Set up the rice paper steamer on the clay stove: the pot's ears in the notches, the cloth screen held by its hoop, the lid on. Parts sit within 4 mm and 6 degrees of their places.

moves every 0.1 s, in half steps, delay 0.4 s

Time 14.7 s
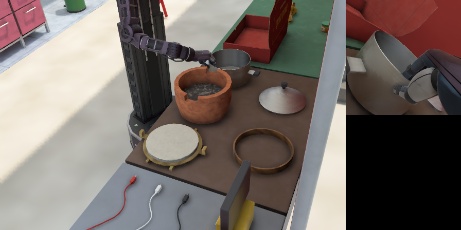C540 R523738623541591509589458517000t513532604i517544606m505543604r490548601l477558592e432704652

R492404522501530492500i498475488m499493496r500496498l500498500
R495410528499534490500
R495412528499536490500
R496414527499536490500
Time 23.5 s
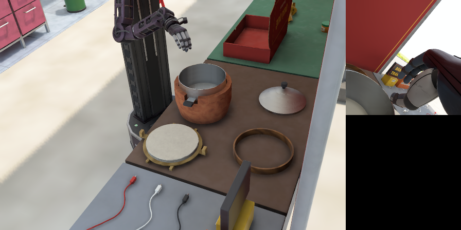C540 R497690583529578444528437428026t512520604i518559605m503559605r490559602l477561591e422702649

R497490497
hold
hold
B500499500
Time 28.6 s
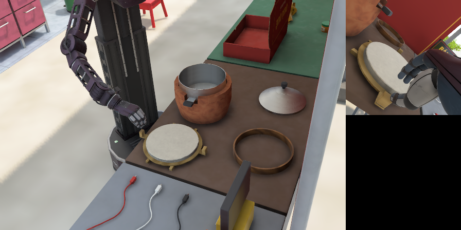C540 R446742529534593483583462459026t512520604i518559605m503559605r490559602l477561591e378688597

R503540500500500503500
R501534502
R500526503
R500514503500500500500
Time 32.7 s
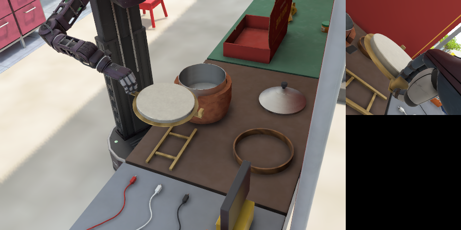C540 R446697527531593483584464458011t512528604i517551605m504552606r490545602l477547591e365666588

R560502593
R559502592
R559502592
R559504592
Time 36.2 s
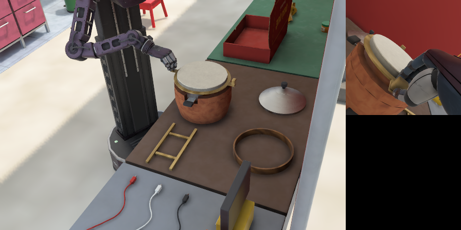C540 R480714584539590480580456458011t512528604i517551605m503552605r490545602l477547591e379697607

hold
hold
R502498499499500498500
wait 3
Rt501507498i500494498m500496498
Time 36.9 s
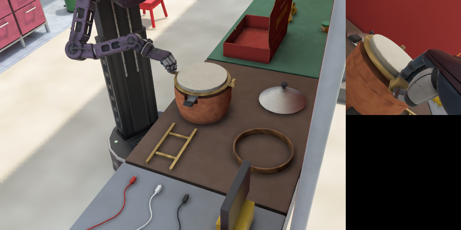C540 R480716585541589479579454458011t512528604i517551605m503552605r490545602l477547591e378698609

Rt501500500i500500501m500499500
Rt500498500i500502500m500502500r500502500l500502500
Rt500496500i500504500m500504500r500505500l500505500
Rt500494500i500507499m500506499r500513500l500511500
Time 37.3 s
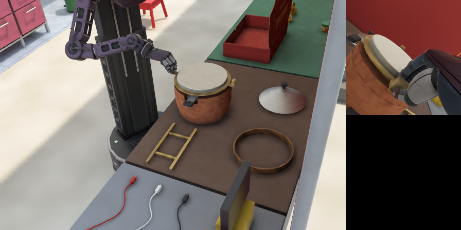C540 R480716584541589479578454458011t512528604i517551605m503552605r490545602l477547591e378698609

Rt500494500m500505500r500511500l500510500
Rt500496501i500503500r500508500l500508500
hold
hold
hold
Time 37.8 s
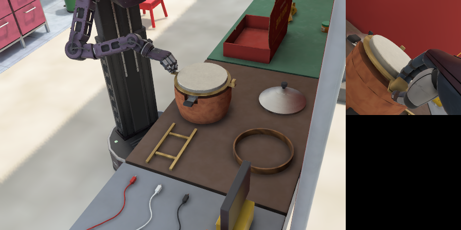C540 R480716584541589479578454459022t512523604i517557605m503557605r490554602l477555592e378698609

hold
hold
hold
R501502502
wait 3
R501478502t500502500i500498500m500498500r500499500l499499500
R501456502
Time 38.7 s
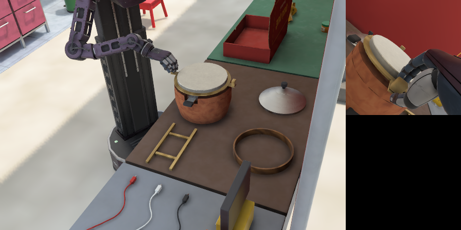C540 R480716584541589479578454459027t512520605i517558606m503559605r490559602l477560592e378698609

R501444502e505480469
R503450503r500499500l500499500
R501468502
hold
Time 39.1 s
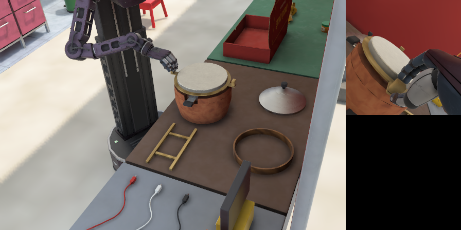C540 R480713584542588479578453459025t512520605i517558606m503558605r490558602l477560592e378698609

hold
hold
B501498501
B504493506
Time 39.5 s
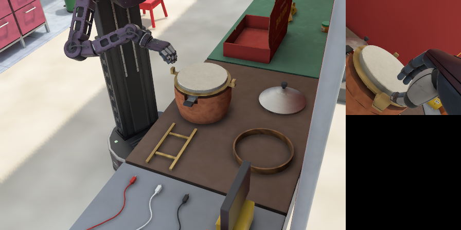C540 R480705584541589479578454459023t512521605i517557606m503557605r490557602l477559592e379694604

B509486512
B514478518
B519470524
B523463530
B528457536
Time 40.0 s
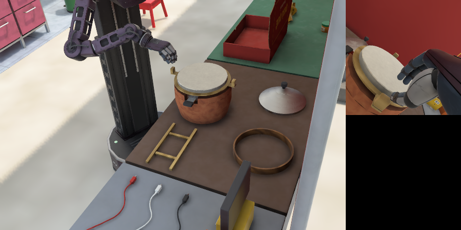C540 R481705584542589479579453459023t512521605i517557606m503557605r490557602l477559592e379694602

B531452540
B534448543
B536445547
B538442549
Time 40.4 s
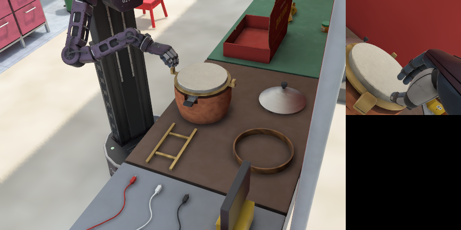C540 R482705575543589482581453465023t512521605i517557606m503557605r490557602l477559592e379694586

B539441550
B540441549
B539441549
B538442549
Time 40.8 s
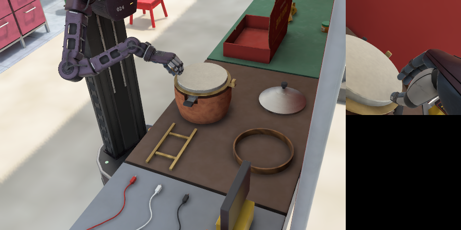C540 R487705559545588488585453475023t512521605i517557606m503557605r490557602l477559592e384694557

B536446546
R501500504498500501500 B534449542
B530453538
B527458535
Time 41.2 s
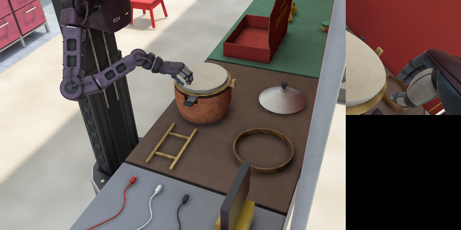C540 R496705540546589494588453488023t512521605i517557606m503557605r490557602l477559592e394694524

R498498504 B522465530
B518471524
B513478518
B509486512
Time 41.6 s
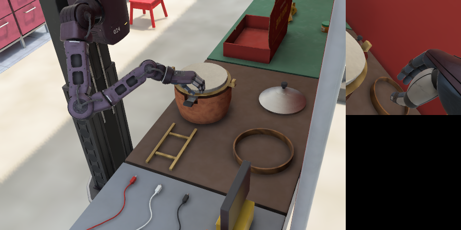C540 R506705526546589500589454499023t512521605i517557606m503557605r490557602l477559592e407694497

B504494505
hold
hold
hold
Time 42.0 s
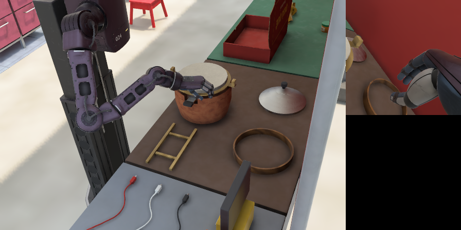C540 R512705518546589503589454506023t512521605i517557606m503557605r490557602l477559592e416695482

hold
hold
hold
hold
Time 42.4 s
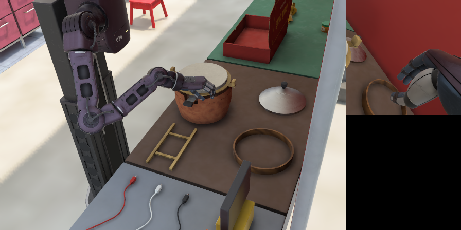C540 R513705518546589504589454507023t512521605i517557606m503557605r490557602l477559592e417695480

R513522494500502500500
R530546483498506501500
R545570473500510503500
R554582468500510503500
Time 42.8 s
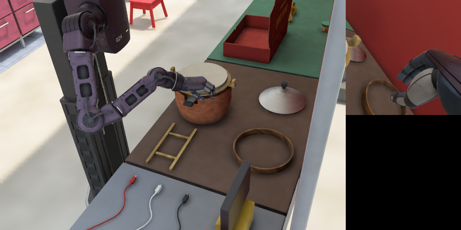C540 R513705517546589504589454507023t512521605i517557606m503557605r490557602l477559592e416694480

R555590466500510503500
R554592468500510503500
R551590467498512501500
R548590467498512501500
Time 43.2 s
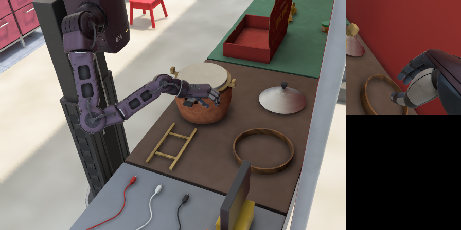C540 R518714514545589502589455503023t512521605i517557606m503557605r490557602l477559592e418697483

R541574474498508501500
R529554481498506501500
R514528491
R504508499500502500500
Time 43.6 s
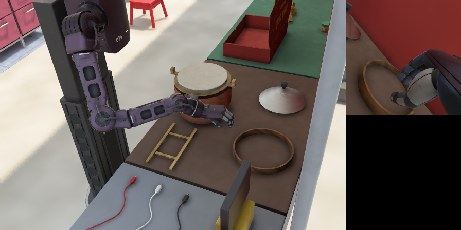C540 R529733506543590499590457497023t512521605i517557606m503557605r490557602l477559592e425701490

R501498502
hold
hold
hold
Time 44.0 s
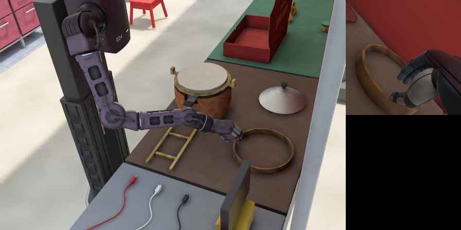C540 R535745502542591496590458493023t512521605i517557606m503557605r490557602l477559592e431702495

R500516503
R501532502
R501538502
R500534503
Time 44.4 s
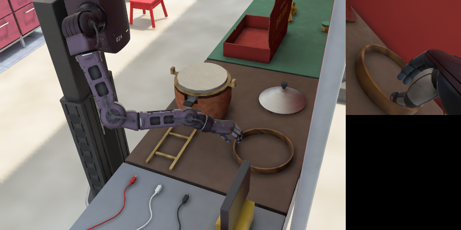C540 R536745501542591497590458493023t512521605i517557606m503557605r490557602l477559592e431702495

R498530501
R498524501
R500514503
hold
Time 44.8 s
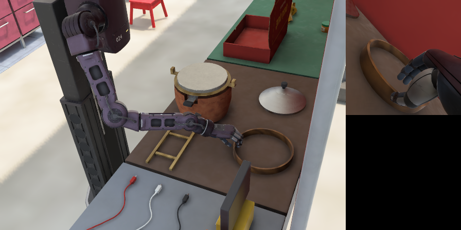C540 R536750501542591497590458493023t512521605i517557606m503557605r490557602l477559592e432703498

hold
hold
Rt500506500i500494500m500495500r500495500l500495500
hold
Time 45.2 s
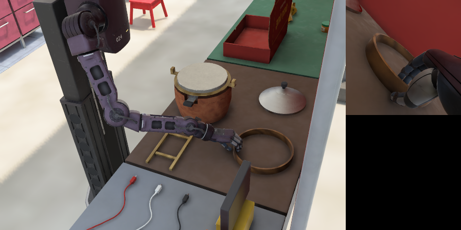C540 R536756502542591497590458492023t512521605i517557606m503557605r490557602l477559592e433704500

Rt500506500i500494500m500495500r500495500l500495500
Rt500506500i500493500m500495500r500495500l500495500
Rt500506500i500494500m500495500r500495500l500495500
Rt500506500i500493500m500495500r500495500l500495500
Rt500502499i500496499m500494499r500495500l500495500
Ri500497499m500495500r500499500l500495500
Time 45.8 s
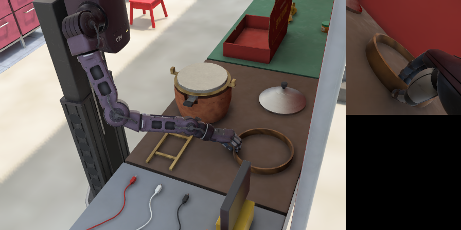C540 R536755502542591497590458492012t512527605i517551606m503552605r490552602l477554592e433704500

Rt501508498i500494498m500500499r500499499l500493500
Rt501516495i500492498m500500499r500498499
Rt502523492i499489496m500498498l501498499
Rt502523491i499487495l501498499
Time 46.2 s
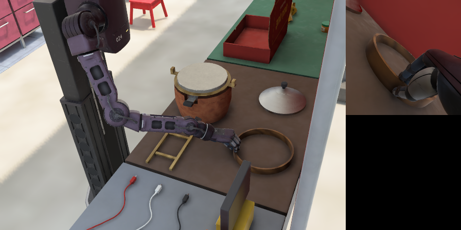C540 R536755502542591497590458492004t512530606i518547607m503546605r489547603l477548592e433704500

Ri499486494r500498499
Ri499487495l500499500
Rt501520492i498488495
hold
